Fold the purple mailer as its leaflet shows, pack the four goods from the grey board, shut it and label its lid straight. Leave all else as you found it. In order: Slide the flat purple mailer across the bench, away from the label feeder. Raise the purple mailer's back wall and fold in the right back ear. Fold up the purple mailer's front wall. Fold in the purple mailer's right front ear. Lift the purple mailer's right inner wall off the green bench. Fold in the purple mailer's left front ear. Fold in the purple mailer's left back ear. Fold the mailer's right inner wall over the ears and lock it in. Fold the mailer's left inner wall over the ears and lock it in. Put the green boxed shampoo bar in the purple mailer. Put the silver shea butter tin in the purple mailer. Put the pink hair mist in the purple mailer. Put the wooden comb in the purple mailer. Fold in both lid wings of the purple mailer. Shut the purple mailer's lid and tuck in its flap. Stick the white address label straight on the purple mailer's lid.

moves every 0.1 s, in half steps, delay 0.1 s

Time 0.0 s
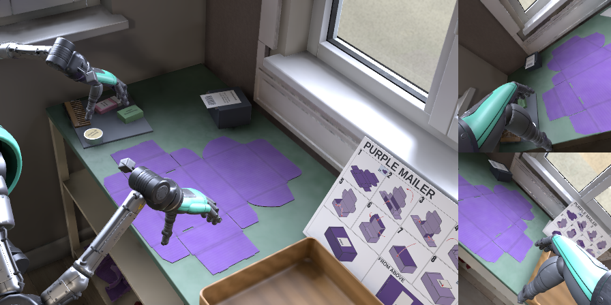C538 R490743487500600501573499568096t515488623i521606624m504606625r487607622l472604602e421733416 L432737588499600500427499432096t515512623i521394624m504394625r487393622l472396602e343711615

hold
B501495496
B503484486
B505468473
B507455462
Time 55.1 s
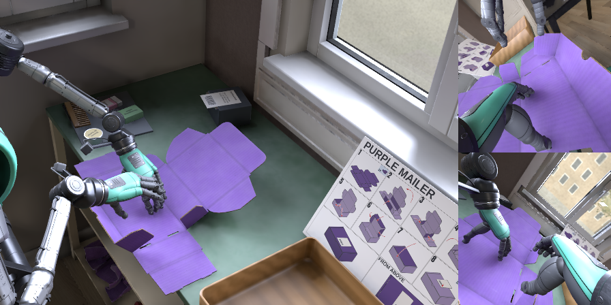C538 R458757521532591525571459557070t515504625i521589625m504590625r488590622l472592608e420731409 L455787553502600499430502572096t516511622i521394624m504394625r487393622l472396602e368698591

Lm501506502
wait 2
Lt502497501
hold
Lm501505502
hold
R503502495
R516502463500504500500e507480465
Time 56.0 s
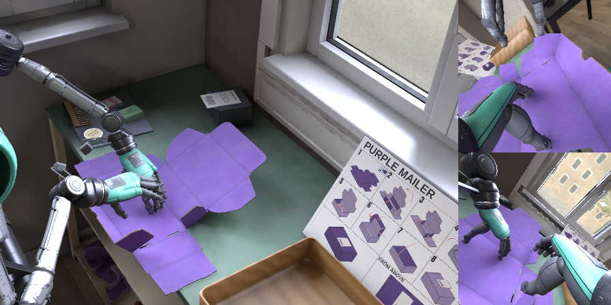C538 R458757521532591525571459557070t515504625i521589625m504590625r488590622l472592608e420731409 L455787553503600499430503572096t516511623i521394624m504395626r487393622l472396602e368698591

R528502427501508498500e508460432 Lm500504501
R536502406503510497500e504446414
R536508404506510493500e496440414
R534524412510508484500e483444423
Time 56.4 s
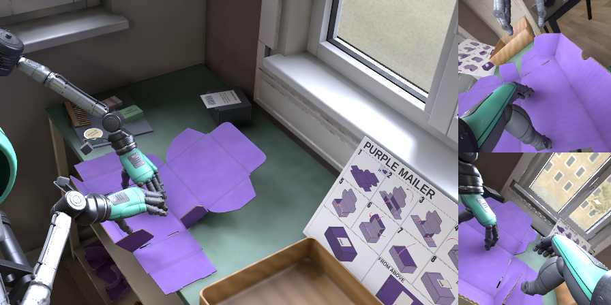C538 R465758503536590525574456551070t515504625i521589625m504590625r488590622l472592608e421721393 L455787553502600499430502572096t516511623i521394624m504394625r487393622l472396602e368698590

R529540421514506477500e469454438
R525552430516504471500e458470456
R523556438518502470500e459484475
R521568446515500473500 Lm501503502
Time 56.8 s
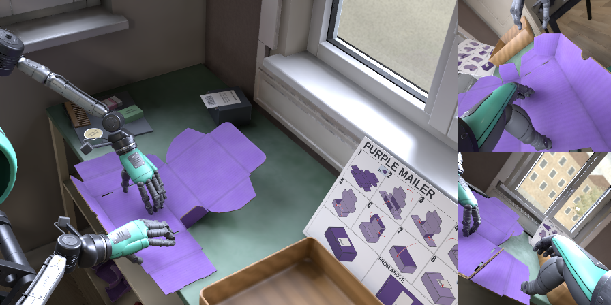C538 R470767488552578534566438543070t515504625i521589625m504590625r488590622l472592608e414714383 L455787553502600499430502572096t516510623i521394624m504394625r487393622l472396602e368698590

R522578456514500479500
R525586476509500488500
R533584494
R541556515
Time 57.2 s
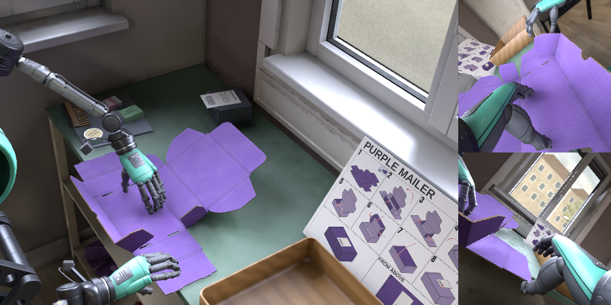C538 R475782482559571539559429539070t515504625i521589625m504590625r488590622l472592608e412717385 L455787553502600499430502572096t516510623i521394624m504394625r487393622l472396602e368698590

R549516526
R538466521
R518430509
R499414510
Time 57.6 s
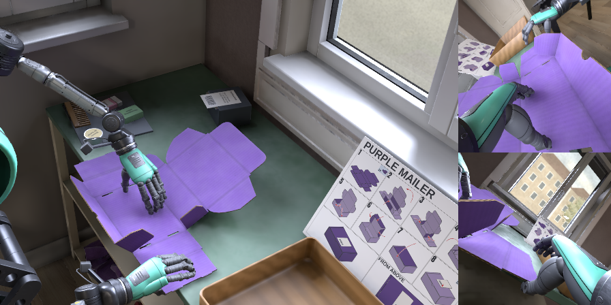C538 R482782486559571539559429539071t515504625i521589625m504590625r488590622l472592608e414721391 L455787553502600499430502572096t516510623i521394624m504394625r487393622l472396602e368698591

R493414519
R487418532 Lt503497501
R483422539498500501500t499502500e505494495 Lm501503502
R477430548497500503500
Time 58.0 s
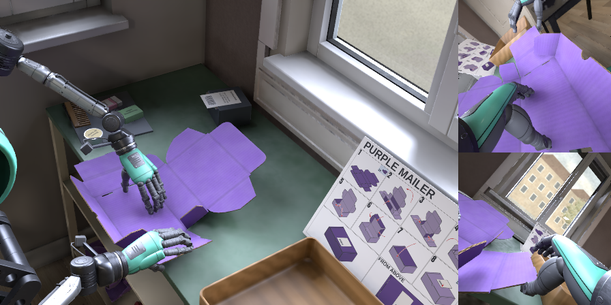C538 R479762491559571538560430539072t515502624i521589625m504590625r488590622l472592608e414717386 L455787553502600499430502572096t516510623i521394624m504394625r487393622l472396602e368698590

R472440557496498507500t499503500
R468452566495498509500t500503500
R464462571494498509500t500504500 Lm500502501
R463476577491496510500
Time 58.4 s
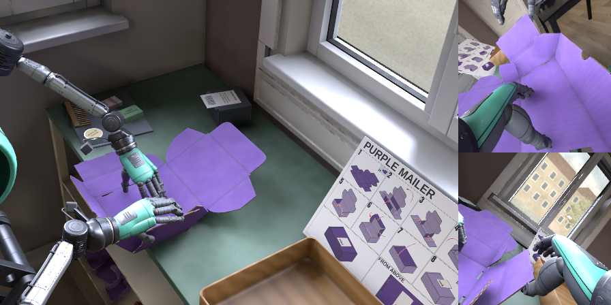C538 R473752502556575537562433541071t514503624i521589625m504590625r488590622l472592608e414720389 L455787553502600499430502572096t516510623i521394624m504394625r487393622l472396602e368698590

R462488579490490514500t501504500e516536558
R465504576489482518500e528526551
R469518570487478519500e536518545
R471534561484474521500t502502500 Lt503498500
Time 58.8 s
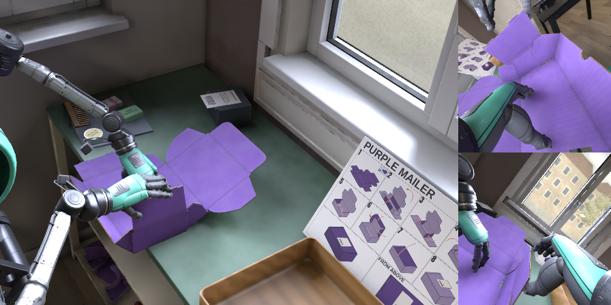C538 R465751517545582535564443551069t514506624i521589625m504590625r488590622l472592608e417728401 L455787553502600499430502572096t516510623i521394624m504394625r487393622l472396602e368697590

R478542552485474519500
R487532532491484512500t502499501
R496512514497492505500t503498501
R502490501497484505500
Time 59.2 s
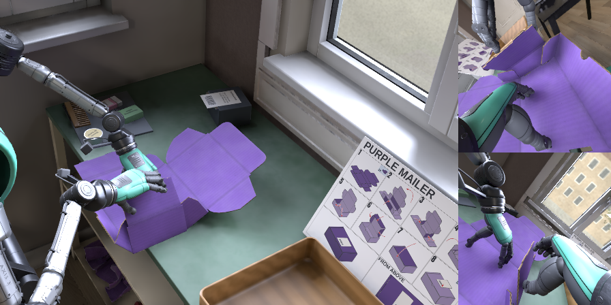C538 R460757525532589532561454565066t513508624i521589625m504590625r488590622l472592608e424729408 L455787553502600499431502572096t516510622i521394624m504394625r487393622l472396602e368698590

R509470496492472508500t504496500
R524450481487468511500t502497500 Lm501502502
R536436466484470514500t499498500
R542428458477482517500
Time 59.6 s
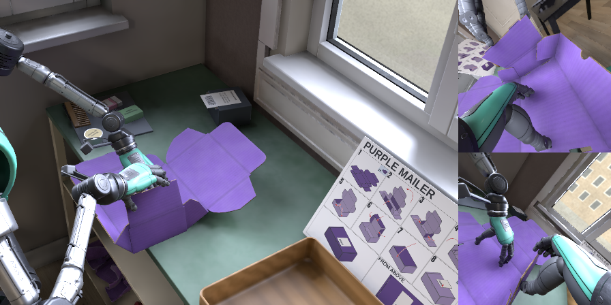C538 R463750522521593531550463578070t516504625i521589625m504590625r488590622l472592608e435722404 L455787553502600499431502572096t516510622i521394624m504393625r487393622l472396602e368698590

R541430457474494518500
R524454471482500514500e540454496
Re517480498
Lm500503502
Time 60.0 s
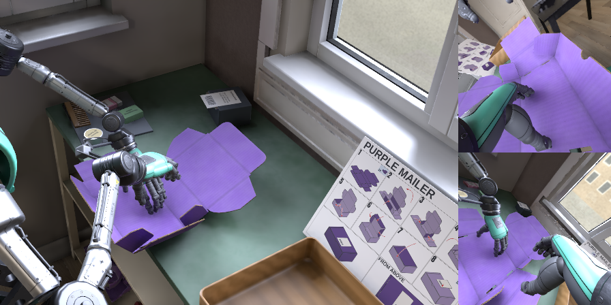C538 R469739514511598518549479584071t515504625i521589625m504590625r488590622l472592608e448707400 L455787553502600499430502572096t516510622i521394624m504393625r487393622l472396602e368698590

hold
hold
hold
hold
hold
hold
Lm500502501
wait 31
R495530526488504507500t500496500i500505500m500504500r500505500l500504498 Lt500488504i500503501m500505501r500503500l500502501
